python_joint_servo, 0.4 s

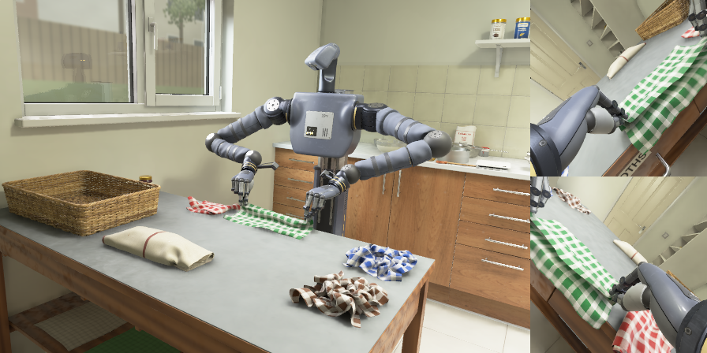R joints 32 57 -68 130 -6 -59 73, 468 -154 47, 36 9 -93, 90 22 37, 0, tips 15 43 124, 25 49 125, 7 49 127, -10 43 56, -22 42 51. L joints 72 56 -109 122 -6 -42 90, 501 128 46, 34 -17 -93, -82 43 -38, 0, tips 14 -45 124, 24 -48 125, 6 -51 125, -10 -43 56, -22 -42 51. Torso joints 681. Base. Camera 1751 604 463, -87 -45 -21, -47 88 4
right.servo_j([0.555, 0.992, -1.191, 2.276, -0.107, -1.021, 1.269])
right.gripper.move(0.000)
right.move_thumb(0.015, 0.043, 0.124)
right.move_index(0.025, 0.049, 0.125)
right.move_middle(0.007, 0.049, 0.127)
right.move_ring(-0.010, 0.043, 0.056)
right.move_little(-0.022, 0.042, 0.051)
left.servo_j([1.262, 0.970, -1.908, 2.130, -0.110, -0.738, 1.564])
left.gripper.move(0.000)
left.move_thumb(0.014, -0.045, 0.124)
left.move_index(0.024, -0.048, 0.125)
left.move_middle(0.006, -0.051, 0.125)
left.move_ring(-0.010, -0.043, 0.056)
left.move_little(-0.022, -0.042, 0.051)
torso.move(0.681)
base.move(0.000, 0.000, 0.000)

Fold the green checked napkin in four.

right.servo_j([0.452, 0.986, -1.222, 2.278, -0.321, -1.019, 1.371])
right.move_thumb(0.020, 0.081, 0.102)
right.move_index(0.016, 0.029, 0.115)
right.move_middle(0.003, 0.028, 0.112)
right.move_ring(-0.011, 0.043, 0.056)
right.move_little(-0.021, 0.042, 0.051)
left.servo_j([1.115, 0.998, -1.871, 2.145, -0.337, -0.766, 1.665])
left.move_thumb(0.021, -0.082, 0.101)
left.move_index(0.017, -0.030, 0.116)
left.move_middle(0.004, -0.032, 0.113)
left.move_ring(-0.011, -0.043, 0.056)
left.move_little(-0.021, -0.041, 0.051)
